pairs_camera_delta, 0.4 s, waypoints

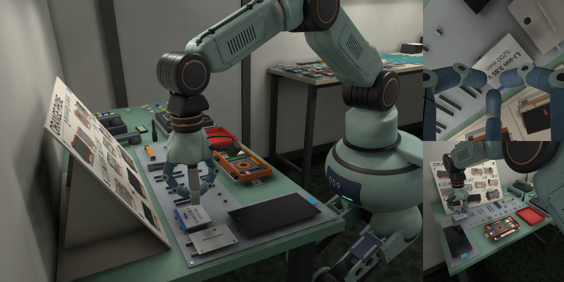R -36 115 638, 5 93 36, -77 27 -58, 17, tips 0 -17 132, 14 8 133, -14 8 133. Base. Camera 394, -4 -92 -38

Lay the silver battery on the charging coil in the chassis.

position x=-21 y=+23 z=-11 rotation rx=+2.2 ry=+15.1 rz=+7.2 grip=-1 thumb thumb_x=+0 thumb_y=+0 thumb_z=+0 index index_x=+0 index_y=+0 index_z=+0 middle middle_x=+0 middle_y=-1 middle_z=+0 | base forward=+0 left=+0 turn_left=+0.0
